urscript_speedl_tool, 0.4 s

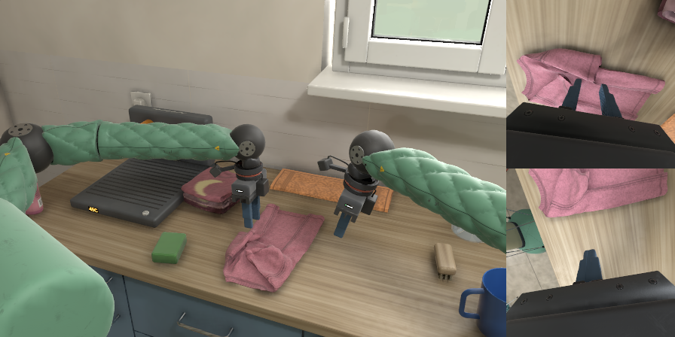R 180 612 847, -22 97 10, 41 0 91, 0. L -16 673 989, 4 100 -7, 41 5 91, 34. Camera 744, -1 47 88, 100 2 0

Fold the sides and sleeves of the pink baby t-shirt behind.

speedl(in_tool([0.002, -0.001, 0.000, 0.00, 0.00, 0.00]), a=5) # right
rq_move(255) # right
speedl(in_tool([0.005, 0.006, 0.037, -0.04, -0.01, 0.00]), a=5) # left
rq_move(176) # left
